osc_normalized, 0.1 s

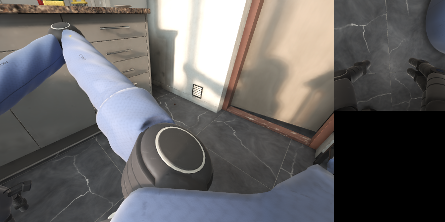R 531 -211 329, 0 1 -100, -67 74 0, 100, tips 0 -62 177, 15 60 178, -15 60 178. Base. Head -86 35. Camera 60 -91 880, 6 -82 -58, -100 -7 0

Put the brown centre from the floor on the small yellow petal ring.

[0.000, 0.000, 0.000, 0.000, 0.000, 0.000, -0.31, 0.000, 0.000, 0.000, 0.000, 0.000, 0.000, 0.000, 0.000, 0.000, 0.082, -0.130, -0.097, 0.000, 0.000]
